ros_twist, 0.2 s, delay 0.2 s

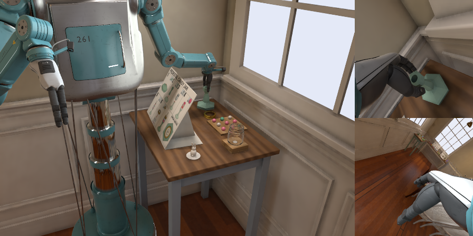R 433 -189 1212, 0 0 -100, 100 0 0, 96, tips 15 -12 123, 21 106 124, 4 106 125. L -180 689 914, 1 1 -100, 92 -40 1, 53, tips 15 -13 124, 21 -80 125, 4 -81 126. Base. Camera 1203 -237 1559, -79 41 -46, 46 89 1

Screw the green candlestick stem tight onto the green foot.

right_twist: {linear: {x: 0.000, y: 0.000, z: 0.000}, angular: {x: 0.00, y: 0.00, z: 0.00}}
right_gripper: {position: 0.096}
right_thumb: {thumb_x: 0.000, thumb_y: 0.000, thumb_z: 0.000}
right_index: {index_x: 0.000, index_y: 0.000, index_z: 0.000}
right_middle: {middle_x: 0.000, middle_y: 0.000, middle_z: 0.000}
left_twist: {linear: {x: 0.001, y: -0.002, z: 0.001}, angular: {x: -0.01, y: 0.01, z: 0.44}}
left_gripper: {position: 0.039}
left_thumb: {thumb_x: 0.000, thumb_y: -0.012, thumb_z: 0.000}
left_index: {index_x: 0.000, index_y: 0.025, index_z: 0.000}
left_middle: {middle_x: 0.000, middle_y: 0.025, middle_z: 0.000}
cmd_vel: {linear: {x: 0.000, y: 0.000}, angular: {z: 0.00}}
